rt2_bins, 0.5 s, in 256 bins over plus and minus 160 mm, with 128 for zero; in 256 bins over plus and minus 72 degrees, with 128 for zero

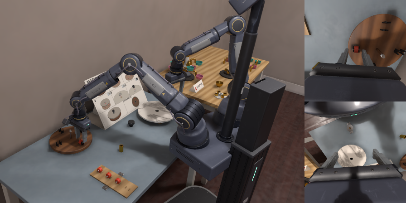R 305 52 250, 0 0 -100, 0 100 0, 110. L 464 529 64, -2 0 -100, 98 21 -2, 42. Base. Camera -586 1054 963, 63 -60 -50, -66 -75 7

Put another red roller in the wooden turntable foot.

0 128 128 128 128 128 128 0 83 127 142 128 128 100 144 128 128 128
